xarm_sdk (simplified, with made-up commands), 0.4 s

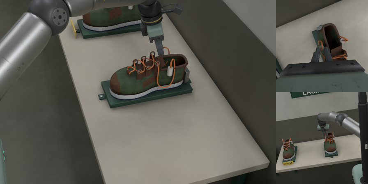R 691 372 146, 27 -8 -96, -27 -96 0, 16. Camera 235 -607 932, 27 68 -68, 95 -32 5
arm.set_servo_cartesian([691.2, 371.8, 146.4, -179.9, -16.3, -15.9])
arm.set_gripper_position(125)

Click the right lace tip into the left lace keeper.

arm.set_servo_cartesian([673.4, 371.2, 179.8, -180.3, -15.3, -15.0])
arm.set_gripper_position(384)
